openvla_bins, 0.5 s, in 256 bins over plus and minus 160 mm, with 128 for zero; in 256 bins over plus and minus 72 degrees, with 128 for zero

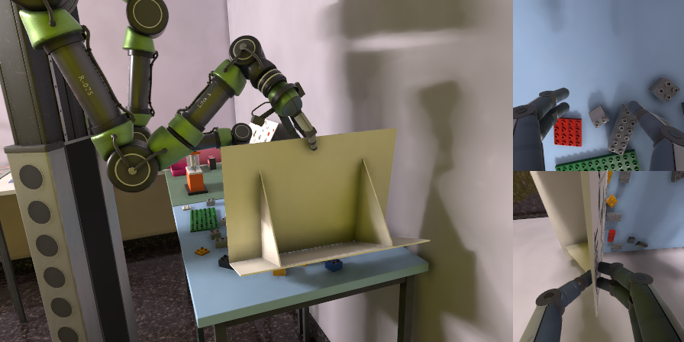R 121 -62 804, 52 77 37, -31 -23 92, 0, tips 0 -11 144, 12 6 146, -12 3 144. L -6 109 1237, 28 91 31, -21 37 -91, 83, tips 0 51 146, 12 -50 147, -12 -50 147. Base. Camera 492, -6 -96 -26

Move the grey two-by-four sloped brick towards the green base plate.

128 128 128 128 128 128 0 128 128 128 128 128 128 128 128 128 190 121 116 157 202 131 169 128 128 128 128 128 128 128 128 128 128 128 128
